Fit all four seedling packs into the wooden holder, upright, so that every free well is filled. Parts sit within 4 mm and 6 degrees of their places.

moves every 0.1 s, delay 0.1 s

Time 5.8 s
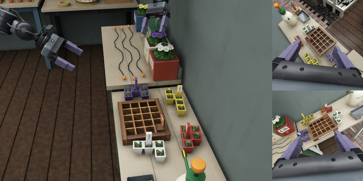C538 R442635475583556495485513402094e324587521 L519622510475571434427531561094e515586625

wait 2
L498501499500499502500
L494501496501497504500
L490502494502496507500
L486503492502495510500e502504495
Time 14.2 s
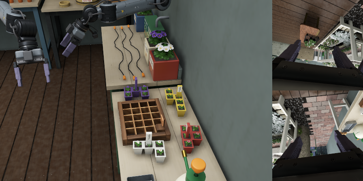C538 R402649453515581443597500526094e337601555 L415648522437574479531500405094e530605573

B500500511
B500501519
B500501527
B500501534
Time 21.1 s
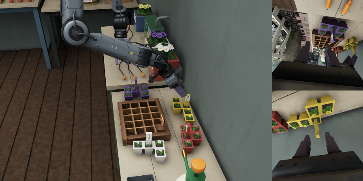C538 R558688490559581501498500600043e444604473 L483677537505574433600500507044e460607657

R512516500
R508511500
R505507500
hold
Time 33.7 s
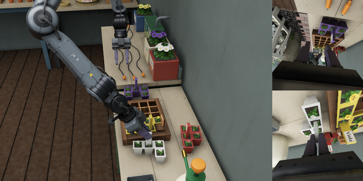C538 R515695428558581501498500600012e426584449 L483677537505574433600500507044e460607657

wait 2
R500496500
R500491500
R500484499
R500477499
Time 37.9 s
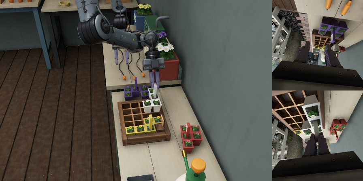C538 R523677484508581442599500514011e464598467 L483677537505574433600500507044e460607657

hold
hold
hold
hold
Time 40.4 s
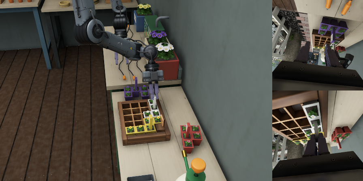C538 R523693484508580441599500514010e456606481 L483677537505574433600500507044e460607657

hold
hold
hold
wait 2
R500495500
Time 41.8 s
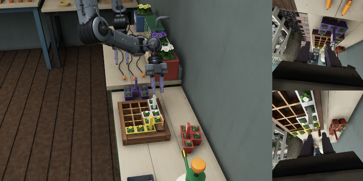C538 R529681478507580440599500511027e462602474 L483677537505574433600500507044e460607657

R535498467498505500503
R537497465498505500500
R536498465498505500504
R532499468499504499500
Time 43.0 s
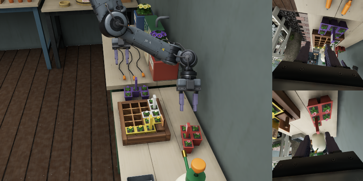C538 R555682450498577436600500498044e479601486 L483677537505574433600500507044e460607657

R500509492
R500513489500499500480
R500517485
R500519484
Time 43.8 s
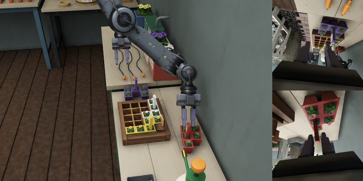C538 R555694440499577436600500498024e487598490 L483677537505574433600500507044e460607657

hold
R500501500
R499501500500500500486
hold
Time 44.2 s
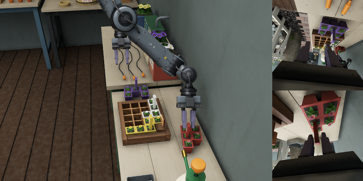C538 R555695439499577436600499498024e489597490 L483677537505574433600500507044e460607657

hold
hold
hold
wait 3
R501496500
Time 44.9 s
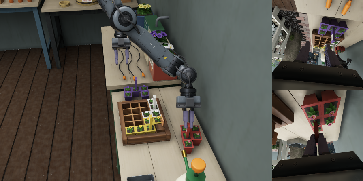C538 R555695439499577436600500498011e489597490 L483677537505574433600500507044e460607657

R501491500
R501484499
R500477499
R500474500e481505483
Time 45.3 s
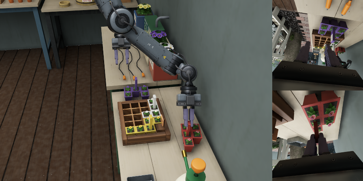C538 R555691439499577436600500498011e485599488 L483677537505574433600500507044e460607657

R500475500
R500481500
R500489500
hold
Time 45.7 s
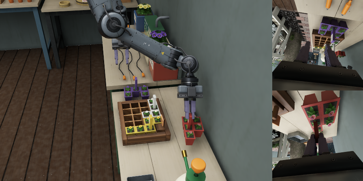C538 R555681439499577436600500498011e477600481 L483677537505574433600500507044e460607657

hold
hold
hold
R501494500500497500500
R501486500500493500500
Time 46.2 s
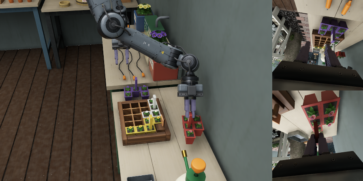C538 R555680439499577436600500498011e477600481 L483677537505574433600500507044e460607657

R500476500500488500500
R500467501500484500500
R499465501499482500500
R498469502499482500500
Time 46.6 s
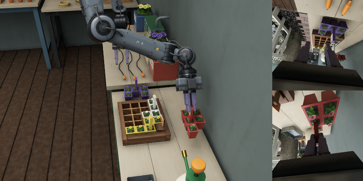C538 R556670440510577437599500516011e467600473 L483677537505574433600500507044e460607657

R498479503500482500500
R497489504500482500500
R495496505500482500500
R494499505500482500500
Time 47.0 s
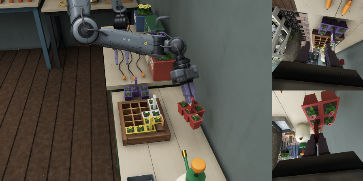C538 R554660441527577442590500543011e453600466 L483677537505574433600500507044e460607657

R494500505500481500500e470499498
R493500506500481500500
R491499506500482499500
R490500507500482499500
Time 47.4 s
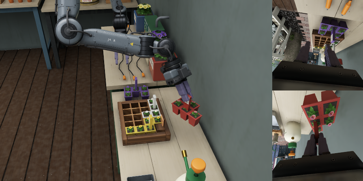C538 R551660444544577454572500569011e437599466 L483677537505574433600500507044e460607657

R489500507500482500500
R489499508500482500500
R488499508500482500500
R487500508500481500500
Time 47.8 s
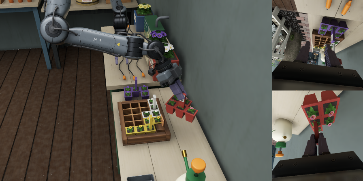C538 R547660447554577466553500585011e429597465 L483677537505574433600500507044e460607657

R487500508500481500500
R487500508500482500500e487484483
R488499509500482500500e490482482
R488499508500482500500
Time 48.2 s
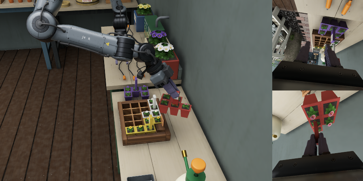C538 R540660451562577485523500597011e420589457 L483677537505574433600500507044e460607657

R487500508500482500500
R486501509500482500500
R486500509500481500500
R486499508500481500500
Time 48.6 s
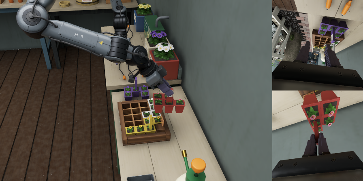C538 R535660455564577501499500600011e418583452 L483677537505574433600500507044e460607657

R486499508500482500500
R486500508500482500500
R485500509500482500500
R485500509500482500500
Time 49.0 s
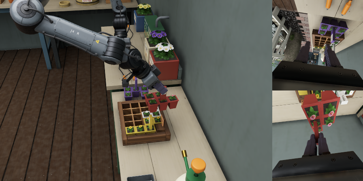C538 R528660459561577521467500594011e417574444 L483677537505574433600500507044e460607657

R485500508500481500500
R485499508500481500500
R485499508500482501500
R484500508500482501500
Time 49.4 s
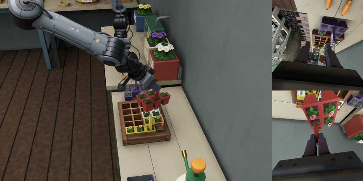C538 R522660462554577535444500583011e419570440 L483677537505574433600500507044e460607657

R485500507500482500500
R485499507500481500500
R486499507500481500500
R487499506500482500500
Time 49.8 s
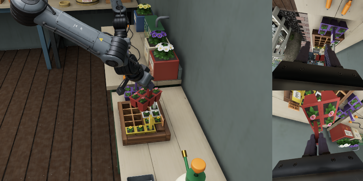C538 R515660466541577549423500564011e424565435 L483677537505574433600500507044e460607657

R487500506500482500500
R488500505500482500500
R489499505500481500500
R490500504500481500500
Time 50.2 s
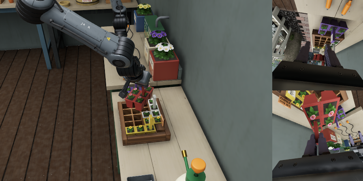C538 R509660469526577558408500540011e431562433 L483677537505574433600500507044e460607657

R491501503500482501500
R491503503500482501500
R492512502500482500500
R493521502500482500500
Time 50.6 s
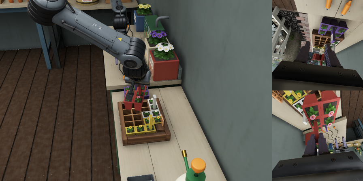C538 R505662470506577563400500509011e442566433 L483677537505574433600500507044e460607657

R495529502500484500500
R497532501500487500500
R498525500500492500500
R499515500
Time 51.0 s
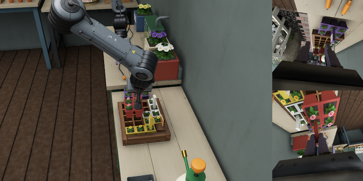C538 R503673471493577563401500488011e451573438 L483677537505574433600500507044e460607657

R499507499
hold
R501500499500500501500
hold
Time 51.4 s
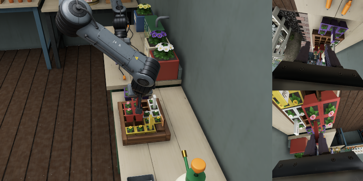C538 R502677471491577563401500486011e454576440 L483677537505574433600500507044e460607657

hold
R500501500
R500504500
R500508500
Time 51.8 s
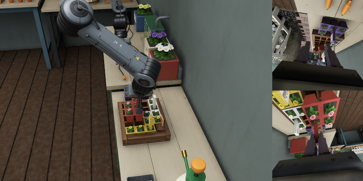C538 R502678471491577563401500486011e455576440 L483677537505574433600500507044e460607657

R500511499
R500515500
R501517500
R500518500
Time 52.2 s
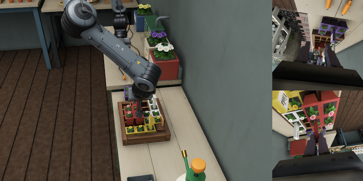C538 R502683471491577563401500486011e458579443 L483677537505574433600500507044e460607657

R500518499
R500516500
R501513500
R500509499
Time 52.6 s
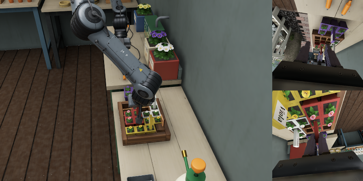C538 R503691471491577563401500486011e465584449 L483677537505574433600500507044e460607657

R500505499
hold
hold
R500501500499499500516
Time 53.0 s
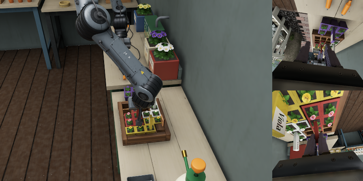C538 R503693471491577563401500486011e466584450 L483677537505574433600500507044e460607657

hold
hold
hold
hold
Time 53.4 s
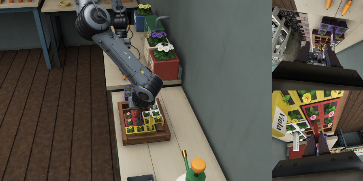C538 R503693471490577563401500485019e466584450 L483677537505574433600500507044e460607657

hold
hold
hold
R500495500 L504501500
R499489500 L510501500
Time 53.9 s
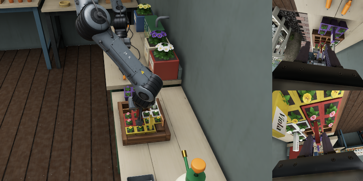C538 R503693471490577563401500485027e466584450 L483677537505574433600500507044e460607657

R498481499 L518502499
R495476500 L525505499
R488476501 L529506499
R480480502501501500509 L528507497
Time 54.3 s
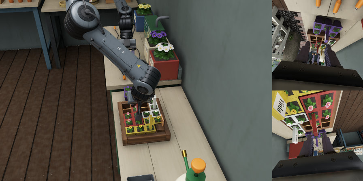C538 R501684471490578562401500485027e459580444 L492679537505574433600500507044e464607655

R469486504 L521508496
R460490505501500500517 L512508495
R455492506 L505504497
R456493505500500499524 L502501499
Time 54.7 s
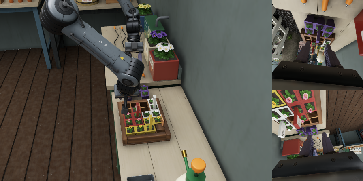C538 R484678473490577563401500485042e440570435 L500682535505574433600500507044e470608650

R461494505
R468494504501500500508
R478496503
R486498502
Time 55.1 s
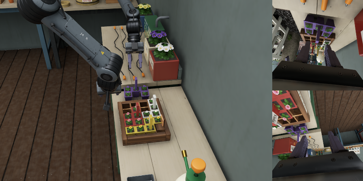C538 R469676475491577563401500485060e432561432 L500682535505574433600500507044e470608650

R494499501
hold
hold
hold
hold
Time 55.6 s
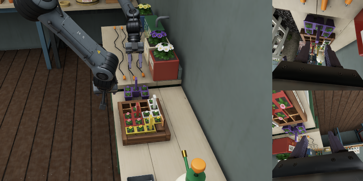C538 R468675475491577563401500485060e431560431 L500682535505574433600500507044e470608650

R500499500e497500499 Le502503502
Re497500497 L500499500e501506503
Re499499495 Le500510504
Re500498494 Le500513505
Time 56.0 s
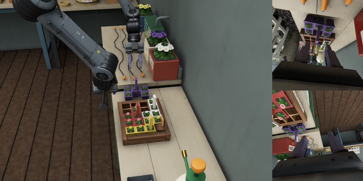C538 R468675475491577563401500485060e431560431 L500682535505574433600500507044e470610651

Re501497493 Le500516505
Re502496492 Le500517505
Re504495493 Le501516504
Re505495494 Le501515504
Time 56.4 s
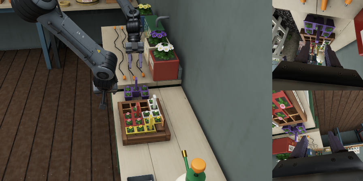C538 R468675475491577563401500485060e431559428 L500682535505574433600500507044e470616653

R500500500e505495495 L500501500e501513503
R500501500e505496496 Le500510502
hold
hold
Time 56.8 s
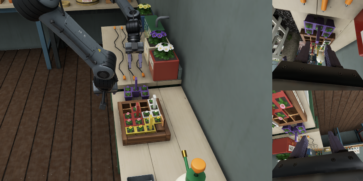C538 R468675475491577563401500485060e434557426 L500682535505574433600500507044e470622654

hold
hold
hold
L500502498
L501505496
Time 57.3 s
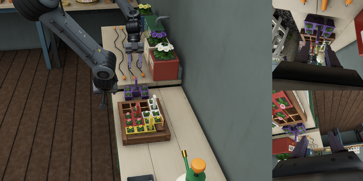C538 R468675475491577563401500485060e434557426 L500682535505574433600500507044e470622654

L501509492
L501513488500500500480
L501517484
L501519483
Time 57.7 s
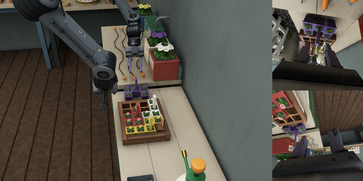C538 R468675475491577563401500485060e434557426 L500687531505574433600500507044e471623650

L501518485
L501514487
L500510491
L500506495
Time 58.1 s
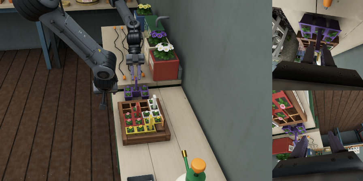C538 R468675475491577563401500485060e434557426 L501694524505574433600500507024e472624642

hold
hold
L500500500500500500487
hold
hold
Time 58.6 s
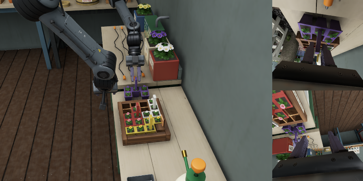C538 R468675475491577563401500485060e434557426 L501695523505574433600500507024e472625640

hold
hold
hold
L500496500
L500491500
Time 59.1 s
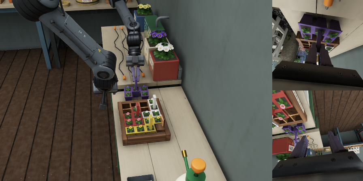C538 R468675475491577563401500485060e434557426 L501695523505574433600500507012e472625640

L501483499
L501477500
L500475500
L499476500
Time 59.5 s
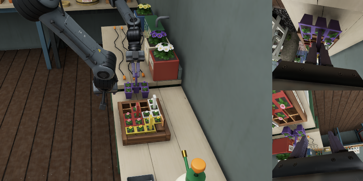C538 R468675475491577563401500485060e434557426 L501687523505575433600500507012e472624642

L500481500
L501489500
L500495499
hold
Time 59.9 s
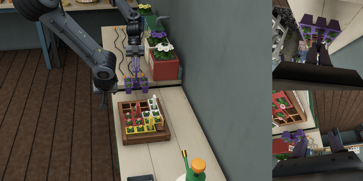C538 R468675475491577563401500485060e434557426 L501680523505575434600500507012e472624644

hold
hold
L500495496
L500490490
L500488480499499500500
